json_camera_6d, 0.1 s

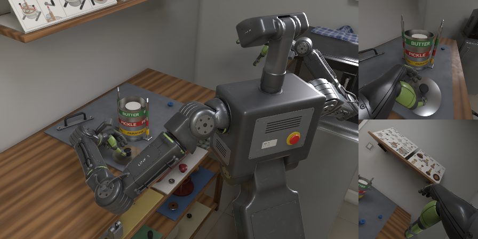R 286 -282 1493, -68 40 61, -62 -76 -19, 96, tips 15 -13 123, 21 105 124, 4 106 125, -13 107 121, -27 101 104. L -219 112 1390, 60 61 52, 14 56 -82, 46, tips 15 -16 125, 24 -77 126, 6 -77 125, -10 -40 66, -22 -39 59. Base. Camera 933, 5 -83 -56
{"right": {"position": [0.286, -0.282, 1.493], "rotation": [-0.392, 0.504, -0.769, -0.617, -0.765, -0.187], "gripper": 0.096, "thumb": [0.015, -0.013, 0.123], "index": [0.021, 0.105, 0.124], "middle": [0.004, 0.106, 0.125], "ring": [-0.013, 0.107, 0.121], "little": [-0.027, 0.101, 0.104]}, "left": {"position": [-0.219, 0.112, 1.390], "rotation": [0.790, -0.560, -0.250, 0.135, 0.556, -0.820], "gripper": 0.046, "thumb": [0.015, -0.016, 0.125], "index": [0.024, -0.077, 0.126], "middle": [0.006, -0.077, 0.125], "ring": [-0.010, -0.040, 0.066], "little": [-0.022, -0.039, 0.059]}, "base": [0.000, 0.000, 0.000]}

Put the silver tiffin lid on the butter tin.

{"right": {"position": [0.286, -0.282, 1.493], "rotation": [-0.392, 0.503, -0.770, -0.616, -0.765, -0.187], "gripper": 0.096, "thumb": [0.015, -0.013, 0.123], "index": [0.021, 0.105, 0.125], "middle": [0.004, 0.107, 0.125], "ring": [-0.013, 0.107, 0.121], "little": [-0.028, 0.104, 0.102]}, "left": {"position": [-0.211, 0.120, 1.396], "rotation": [0.789, -0.561, -0.250, 0.137, 0.557, -0.819], "gripper": 0.021, "thumb": [0.015, -0.030, 0.125], "index": [0.024, -0.064, 0.126], "middle": [0.006, -0.065, 0.125], "ring": [-0.010, -0.040, 0.066], "little": [-0.021, -0.039, 0.060]}, "base": [0.000, 0.000, 0.000]}
